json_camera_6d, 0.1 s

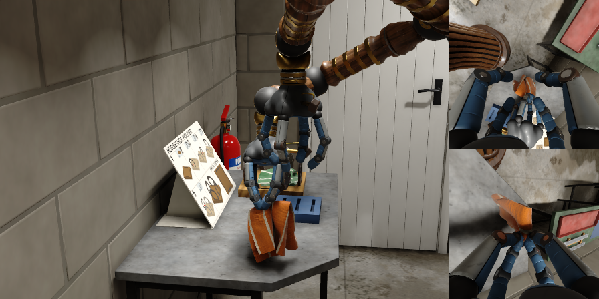R 104 144 1418, -7 98 -16, -83 -15 -54, 4, tips 0 -12 179, 12 3 180, 0 11 180, -12 -3 179. L 163 24 1252, 3 97 23, -48 21 -85, 69, tips 0 45 179, 45 0 179, 0 -44 179, -45 0 178. Base. Camera 682, -3 -97 -26
{"right": {"position": [0.104, 0.144, 1.418], "rotation": [0.554, -0.099, -0.827, -0.830, -0.146, -0.538], "gripper": 0.004, "thumb": [0.000, -0.012, 0.179], "index": [0.012, 0.003, 0.180], "middle": [0.000, 0.011, 0.180], "ring": [-0.012, -0.003, 0.179]}, "left": {"position": [0.163, 0.024, 1.252], "rotation": [0.876, 0.083, -0.475, -0.481, 0.215, -0.850], "gripper": 0.069, "thumb": [0.000, 0.045, 0.179], "index": [0.045, 0.000, 0.179], "middle": [0.000, -0.044, 0.179], "ring": [-0.045, 0.000, 0.178]}, "base": [0.000, 0.000, 0.000]}

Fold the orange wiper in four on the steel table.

{"right": {"position": [0.104, 0.145, 1.419], "rotation": [0.554, -0.099, -0.827, -0.830, -0.146, -0.538], "gripper": 0.000, "thumb": [0.000, 0.001, 0.172], "index": [-0.009, 0.000, 0.167], "middle": [0.000, -0.010, 0.167], "ring": [0.007, 0.000, 0.168]}, "left": {"position": [0.163, 0.024, 1.253], "rotation": [0.876, 0.083, -0.475, -0.481, 0.214, -0.850], "gripper": 0.069, "thumb": [0.000, 0.045, 0.179], "index": [0.045, 0.000, 0.179], "middle": [0.000, -0.045, 0.179], "ring": [-0.045, 0.000, 0.178]}, "base": [0.000, 0.000, 0.000]}
